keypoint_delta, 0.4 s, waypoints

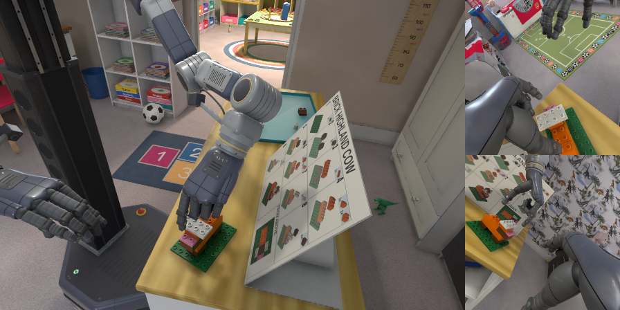R -250 385 282, 42 90 -14, 89 -44 -14, 96, tips 15 -12 123, 21 106 124, 4 106 125, -13 107 122, -28 104 102. L -45 400 350, -13 98 11, 49 -3 87, 55, tips 15 1 125, 15 -94 126, 6 -44 74, -10 -40 66, -22 -39 60. Base. Camera 1311, 3 61 80, 100 -6 0

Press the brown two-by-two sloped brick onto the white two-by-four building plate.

R500500501500499500500500500i500500500r500500500 L558495609470502471525500499t500482499i500516500m500500500r500500499l501500499 B500500500
